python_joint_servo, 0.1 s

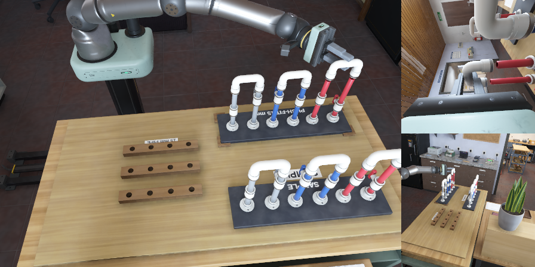R joints -69 70 9 35 -115 46 -159, 465 801 262, 86 50 1, 1 0 -100, 20. Torso joints 528. Base. Camera 1077 370 803, -60 2 -80, 8 100 -4
arm.servo_j([-1.196, 1.217, 0.166, 0.619, -2.007, 0.807, -2.771])
arm.gripper.move(0.020)
torso.move(0.528)
base.move(0.000, 0.000, 0.000)

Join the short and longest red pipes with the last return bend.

arm.servo_j([-1.196, 1.216, 0.161, 0.630, -2.014, 0.809, -2.756])
arm.gripper.move(0.000)
